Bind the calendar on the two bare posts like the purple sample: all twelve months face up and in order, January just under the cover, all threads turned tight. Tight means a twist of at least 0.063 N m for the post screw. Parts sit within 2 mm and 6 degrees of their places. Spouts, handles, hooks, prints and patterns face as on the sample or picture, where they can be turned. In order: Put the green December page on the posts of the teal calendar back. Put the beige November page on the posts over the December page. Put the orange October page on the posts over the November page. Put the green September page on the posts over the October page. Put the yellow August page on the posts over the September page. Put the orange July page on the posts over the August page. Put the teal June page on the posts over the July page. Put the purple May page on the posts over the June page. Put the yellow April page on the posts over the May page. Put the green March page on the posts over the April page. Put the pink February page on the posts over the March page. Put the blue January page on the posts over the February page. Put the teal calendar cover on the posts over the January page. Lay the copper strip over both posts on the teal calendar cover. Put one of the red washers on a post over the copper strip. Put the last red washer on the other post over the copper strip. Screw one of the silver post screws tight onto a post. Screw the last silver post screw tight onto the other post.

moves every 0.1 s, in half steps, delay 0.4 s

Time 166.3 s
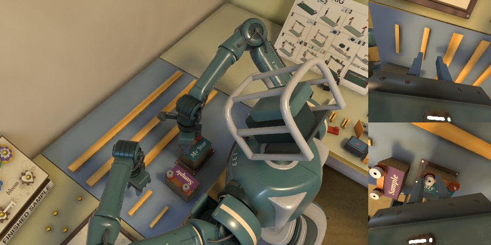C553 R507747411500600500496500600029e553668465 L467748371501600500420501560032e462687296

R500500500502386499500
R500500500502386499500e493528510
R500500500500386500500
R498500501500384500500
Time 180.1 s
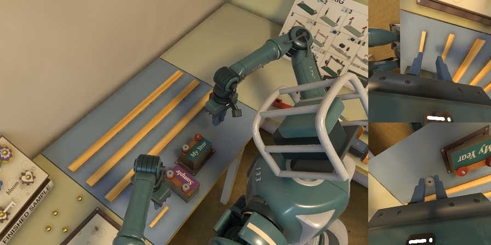C553 R534742436500600501431500428022e598684478 L482748360500600500420501561032e476687285

R462502473500436500500
R479504486500464500500
hold
hold
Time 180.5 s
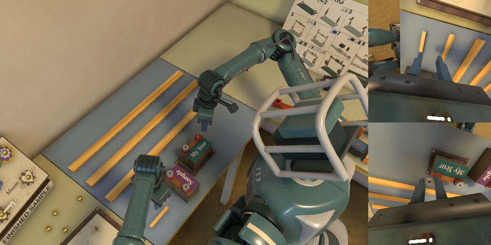C553 R522738427500600500490500401022e583684473 L482749360501600500420501561032e477688285

R501500502501500502500
hold
R500500500500500500500
R500502500499494498500
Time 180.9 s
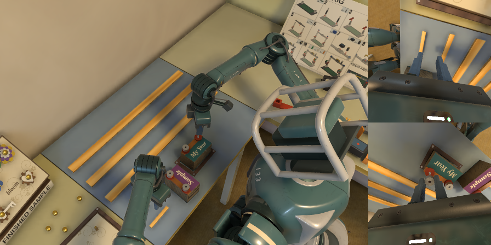C553 R518739425500600500512500401022e577686471 L482748360501600500420501561032e477688285

R500516500500464497500
R500530497502436499500
R500528497500452500500
R499516498500482500500
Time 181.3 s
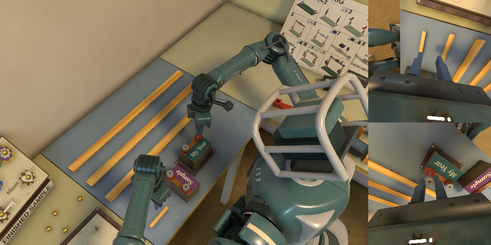C553 R518739425499600500513500401022e577686471 L482748360501600500420501561032e477688285

R500510500e500498500
R500510500
hold
R500502500
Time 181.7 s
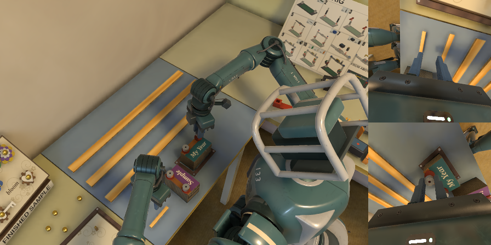C553 R518744424500600500544500410022e576690472 L482748360501600500420501561032e477688285

hold
hold
R500504500500548500500
R500506500498594501500
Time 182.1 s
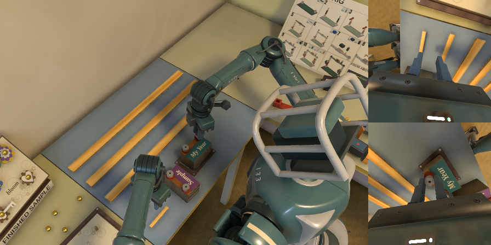C553 R518745424500600500544500410022e575690472 L482748360501600500420501561032e476688285

R500504500498612501500e506478495
R501502502500614500500
R500502500500614500500
R500502500500614500500e504478492
R501502502500614500500
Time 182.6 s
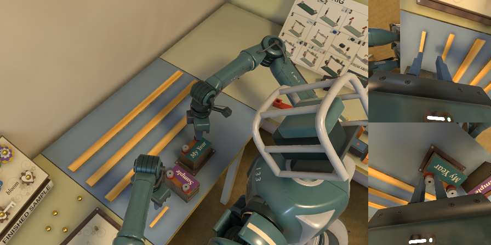C553 R518746424500600500500500400022e576690472 L482748360501600500420501561032e476688285

R501502502498616501500
R501502502500616503500e506474491
R500502500501614502500
R500502500500616500500e501472484
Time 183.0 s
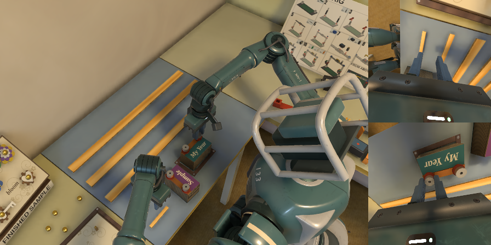C553 R518746424500600500425500433022e577684470 L482749360501600500420501561032e477688285

R500502500498616501500
R500502500500616503500
R500502500501614502500e504468482
R500502500501614502500
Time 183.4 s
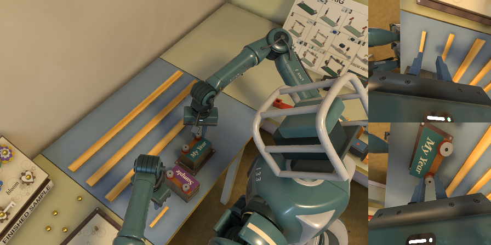C553 R518746424500600500401500513022e577679468 L482748360501600500420501561032e476687285

R501502502501616502500e506466478
R501502502500616503500
R501502502501614502500e504466472
R500502500500614500500
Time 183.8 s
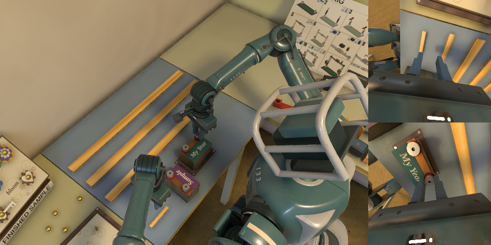C553 R518746424500600500446500584022e578673465 L482748360501600500420501561032e476687285

R500502500500616500500
R500502500500614500500e501464464
R500502500500614500500
R498502501501614502500
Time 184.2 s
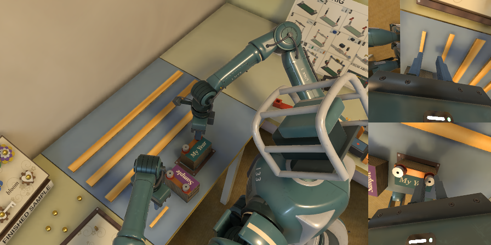C553 R518746424500600500528500596022e579666460 L482748360501600500420501561032e476688285

R500502503501614502500e501482474
R500502503500616503500e501494492
R498502501500616503500
R500502500501614502500
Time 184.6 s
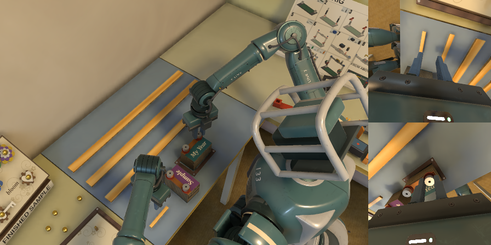C553 R518746424500600500591500542022e579659452 L482748360501600500420501561032e476687285

R500502500501606502500
R500502503500568500500
R500502503500524500500
hold
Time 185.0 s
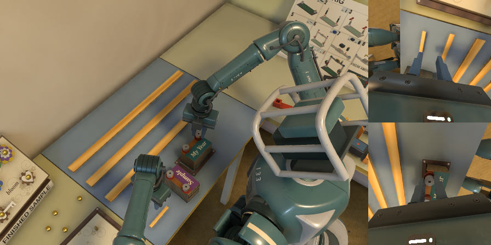C553 R518746424500600500591500458022e580655448 L482748360500600500420501561032e477688285

hold
R500500500501492502510
R500500500501480502507
R500500500502442499500
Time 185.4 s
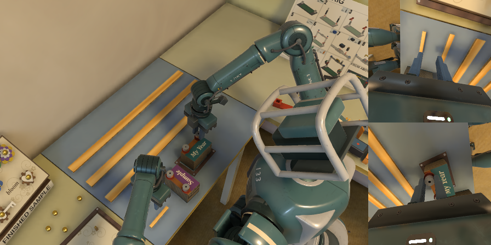C553 R518746424500600499566499425022e579652441 L482748360501600500420501561032e476688285

R500500500502402499500
R499500498500382500500
R500500500500380500500
R500500500502380499500
